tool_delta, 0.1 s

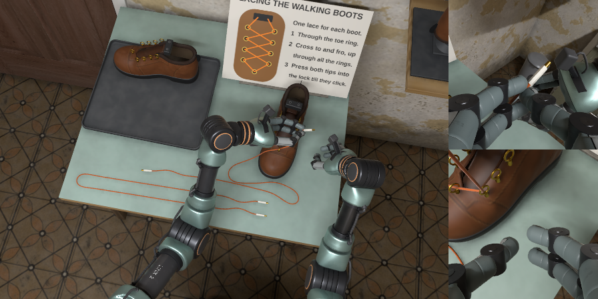R 293 1256 475, -24 82 51, 87 -6 49, 7, tips 0 -13 145, 12 12 146, -12 12 146. L 205 1131 491, 90 39 19, 33 -33 -88, 0, tips 0 5 146, 12 -4 148, -12 0 147. Base. Camera 2144, 1 93 36, 100 -1 0

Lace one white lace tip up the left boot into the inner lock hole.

R500500500500500500499t500500500i500500500m500499500 L546528478496520497501t500494497i500506498m500504498 B500500500
